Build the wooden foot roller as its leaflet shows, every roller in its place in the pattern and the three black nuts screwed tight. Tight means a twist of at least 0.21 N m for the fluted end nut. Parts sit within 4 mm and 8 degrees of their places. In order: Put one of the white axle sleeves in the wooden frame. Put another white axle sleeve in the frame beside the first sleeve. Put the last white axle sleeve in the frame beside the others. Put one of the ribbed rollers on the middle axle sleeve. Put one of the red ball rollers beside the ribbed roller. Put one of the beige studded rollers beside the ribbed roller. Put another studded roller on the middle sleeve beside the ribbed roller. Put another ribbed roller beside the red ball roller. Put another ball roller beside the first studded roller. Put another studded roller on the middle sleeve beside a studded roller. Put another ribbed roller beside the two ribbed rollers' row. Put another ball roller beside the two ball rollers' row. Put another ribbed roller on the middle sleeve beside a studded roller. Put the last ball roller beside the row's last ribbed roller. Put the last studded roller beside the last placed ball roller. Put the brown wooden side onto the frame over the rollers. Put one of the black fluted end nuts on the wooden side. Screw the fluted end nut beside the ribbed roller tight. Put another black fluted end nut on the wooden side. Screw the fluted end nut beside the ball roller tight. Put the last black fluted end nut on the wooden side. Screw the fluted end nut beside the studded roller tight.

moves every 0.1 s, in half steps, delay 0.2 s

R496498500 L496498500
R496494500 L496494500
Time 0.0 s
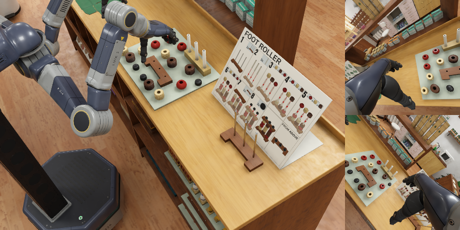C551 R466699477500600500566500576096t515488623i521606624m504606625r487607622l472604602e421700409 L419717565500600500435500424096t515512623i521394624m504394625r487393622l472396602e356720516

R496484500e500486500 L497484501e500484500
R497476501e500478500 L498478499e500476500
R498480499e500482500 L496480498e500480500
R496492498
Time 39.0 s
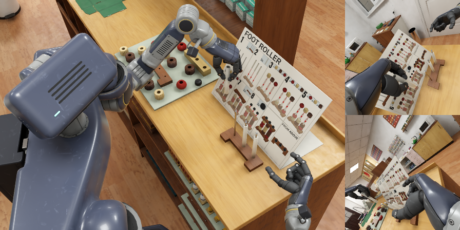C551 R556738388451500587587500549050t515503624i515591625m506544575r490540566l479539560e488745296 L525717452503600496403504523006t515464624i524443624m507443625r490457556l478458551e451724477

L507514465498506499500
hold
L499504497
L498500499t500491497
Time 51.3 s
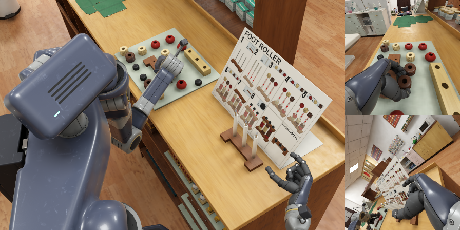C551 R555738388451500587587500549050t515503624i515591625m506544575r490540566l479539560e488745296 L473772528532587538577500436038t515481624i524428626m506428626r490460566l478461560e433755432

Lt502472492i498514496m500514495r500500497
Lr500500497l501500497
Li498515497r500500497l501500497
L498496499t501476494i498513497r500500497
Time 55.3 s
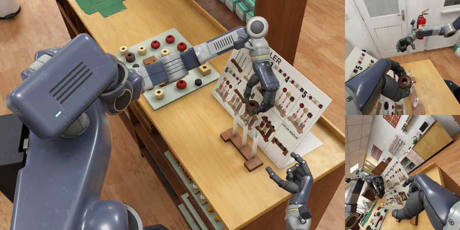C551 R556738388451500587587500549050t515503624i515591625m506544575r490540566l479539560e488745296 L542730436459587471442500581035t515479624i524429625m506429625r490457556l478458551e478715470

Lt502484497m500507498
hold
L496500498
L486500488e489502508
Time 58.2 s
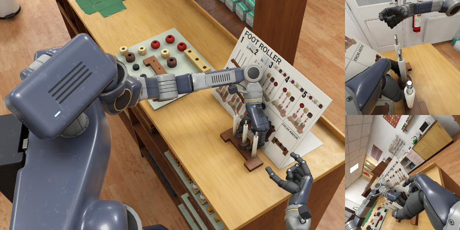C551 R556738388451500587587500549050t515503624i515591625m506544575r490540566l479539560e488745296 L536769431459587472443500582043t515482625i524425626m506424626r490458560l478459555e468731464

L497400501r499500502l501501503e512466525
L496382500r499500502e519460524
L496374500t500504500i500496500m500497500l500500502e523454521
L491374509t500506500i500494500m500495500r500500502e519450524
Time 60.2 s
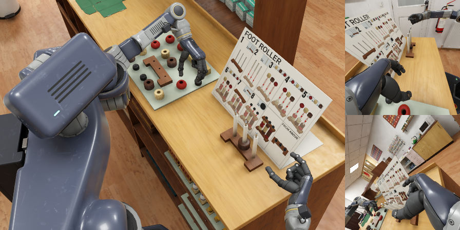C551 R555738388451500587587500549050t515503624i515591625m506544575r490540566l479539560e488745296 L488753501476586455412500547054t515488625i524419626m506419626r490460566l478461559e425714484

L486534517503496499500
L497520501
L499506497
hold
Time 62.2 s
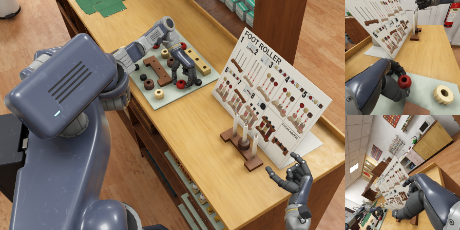C551 R556738388451500587587500549050t515503624i515591625m506544575r490540566l479539560e488745296 L482774509479587455409500542035t515479624i523429625m506429625r491460562l479461556e431718483

L504426489500502500500t502479495i499511498m500511497l500500498
L513406475500504500500t502482496i499510498m500509497r499499497l500500498
L535412448500508500500t501484496i498509498l500499498
L559432421500514500500t501486497i498508498m500508497e504502500
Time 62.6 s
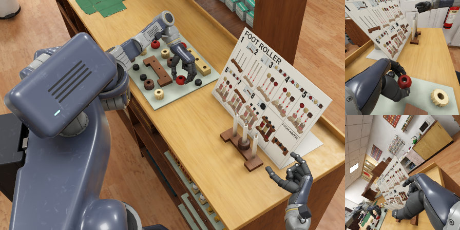C551 R555738388451501587587500549050t515503624i515591625m506544575r490540566l479539560e488745296 L483762508479587455410500543036t515479624i524429625m506428626r491460559l479460553e426714484

L573448403500516500500m500507498r500499499l500499499e520506502
L576456398500516500500t501482496i499509498m500508497e531506501
L576460398498516499500t502478495i499510498m500510497r500499499l500499499e545504502
L576460398498516499500t502477495i499511498r500499499e554498505
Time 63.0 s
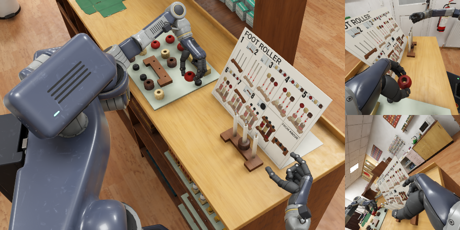C551 R556738388451500587587500549050t515503624i515591625m506544575r490540566l479539560e488745296 L498747488473587459416499553036t515480624i523429625m506429625r490459557l478459551e429715484

L576460398498516499500m500511497r500498499e563494505
L576460398500516500500e572490503
L576460398500516500500t502479495m500511497e580484500
L576460398498516499500t502480496m500510497e587480495
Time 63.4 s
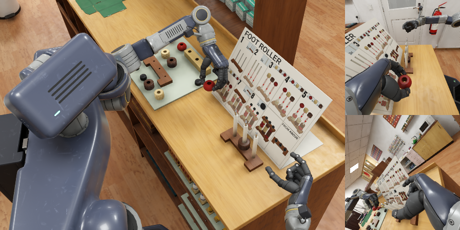C551 R555738388451501587587500549050t515503624i515591625m506544575r490540566l479539560e488745296 L513740469468587461422499563036t515479624i524429626m506428625r490457556l478458551e442714485

L576460398498516499500t502481496i498510498e591478488
L576460398500516500500t501482496m500509497e596470482
L574462397500516500500t501483496i499509498e601466473
L572464401499516497500m500508497e600468463
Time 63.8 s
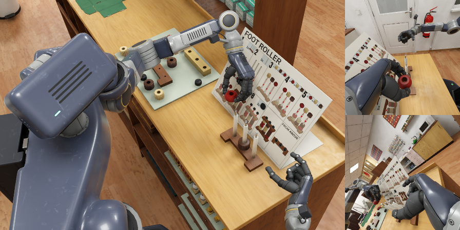C551 R556738388451500587587500549050t515503624i515591625m506544575r490540566l479539560e488745296 L533730445463586466432499573036t515480624i523429626m506429626r490457556l478458551e462708483

L565484410499514497500e587476457
L554506427500510500500
L530526457500506500500
L509534484t502481496i498510498m500509498
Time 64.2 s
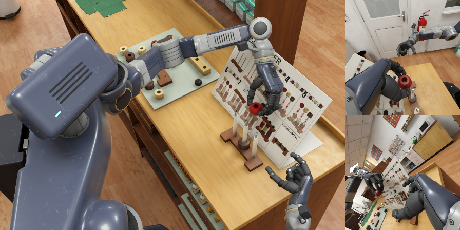C551 R556738388451500587587500549050t515503624i515591625m506544575r490540566l479539560e488745296 L547727426459586470440499580036t515480624i524429626m506429625r490457556l478458551e481703474

L498522499
hold
L497500501
hold
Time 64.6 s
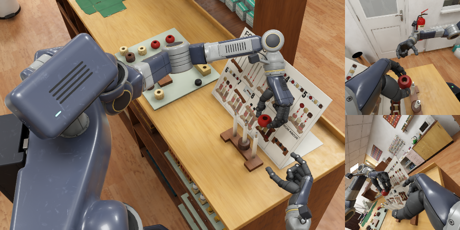C551 R556738388451500587587500549050t515503624i515591625m506544575r490540566l479539560e488745296 L549732424459586471441500581036t516480624i523429626m506429626r490457556l478458551e482705472

Lt501483496i499509498
hold
L490498493
L477500483
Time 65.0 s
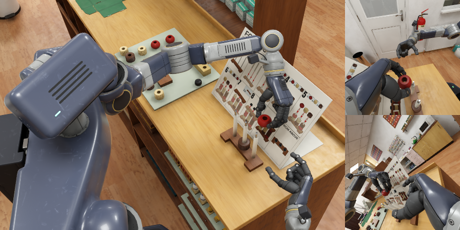C551 R556738388451500587587500549050t515503624i515591625m506544575r490540566l479539560e488745296 L549732424459586471441500581036t516480624i524429626m506429626r490457556l478458551e482705472

L470508477
L470518475
L478530481e485520503
L490542490e489518499
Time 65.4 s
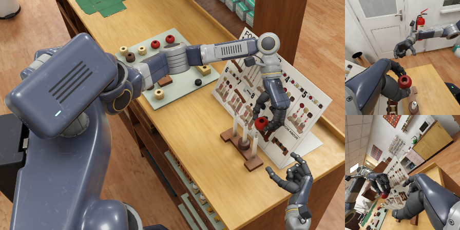C551 R555738388451500587587500549050t515503624i515591625m506544575r490540566l479539560e488745296 L544734420459587471441500581036t516480624i524429626m506429626r490457556l478458551e478709473

L496544498
L498542499
L498544499
L496554498
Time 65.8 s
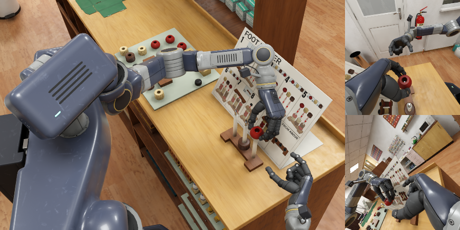C551 R556738388451500587587500549050t515503624i515591625m506544575r490540566l479539560e488745296 L543742419459586471441500581036t516480624i524429626m506429626r490457556l478458551e476713473

L496564498
L498570499e495522488
L498572499e498520487
L498570499e500522484
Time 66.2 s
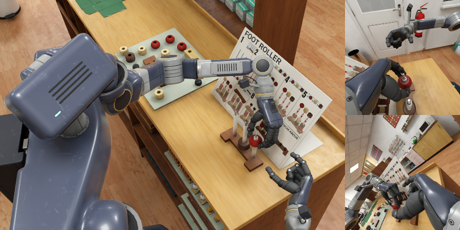C551 R556738388451500587587500549050t515503624i515591625m506544575r490540566l479539560e488745296 L543757419459586470441500581036t516480624i524429626m506429626r490457556l478458551e475719470

L498560499t500491499i499505499m500504499e500520484
L498546499t500499500i500501500m500501500e502514488
L498530499t500501500i500498500m500499500
Lt500503500i500497500m500497500
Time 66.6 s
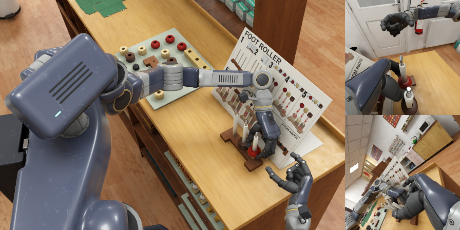C551 R556738388451500587587500549050t515503624i515591625m506544575r490540566l479539560e488745296 L543770419459586470441500581037t516481624i524428626m506428626r490457556l478458551e475723467

Li500497500m500496500
Lt498503500
Lt498503500
Lt497504500
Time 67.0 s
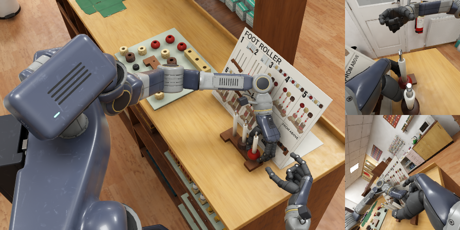C551 R555738388451500587587500549050t515503624i515591625m506544575r490540566l479539560e488745296 L543771418459587471441499581041t518482624i524426626m506425626r490457556l478458551e475723467

hold
L495496502t496505500
L495476502
L495442502t496504500
L495408502t498502499
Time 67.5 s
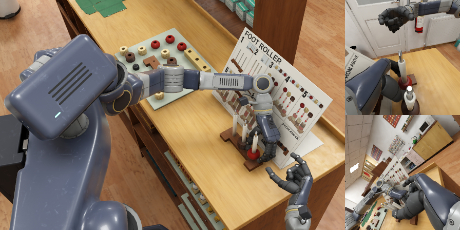C551 R556738388451500587587500549050t515503624i515591625m506544575r490540566l479539560e488745296 L543769419459587471441499581046t515485624i524425626m506424626r490457556l478458551e475723468

L496386500t501497500i500499500m500499500r500501502l500501501e507456524
L496374500t502496500r500502506l501502505e513446526
L484382512t502502500i500494499m500494499r500502504l500502504e504452525
L465404531r500502506l500500504e482468529
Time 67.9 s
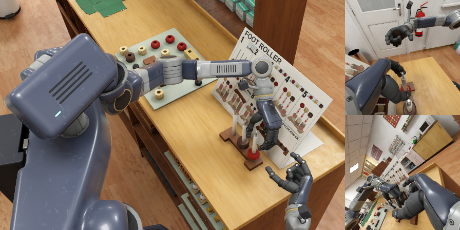C551 R555738388451500587587500549050t515503624i515591625m506544575r490540566l479539560e488745296 L542746419460587471441500581045t514484624i524425626m506424626r490458558l478459552e475715473

L438442555i500496500r500501505l500501504e452490533
L418486576t500501500l501501504e425512534
L406514585e410522528
L404524589r500500501e407524520
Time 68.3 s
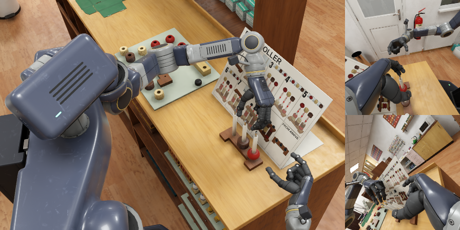C551 R556738388451500587587500549050t515503624i515591625m506544575r490540566l479539560e488745296 L531733430460587471441500580054t515488624i524419625m506418625r490460565l478461558e465712480

L404524589l500500501e408520514
R499500497 L405524587500502500500e408498518
L405522587500504500500e405470524
L404522589e408452523
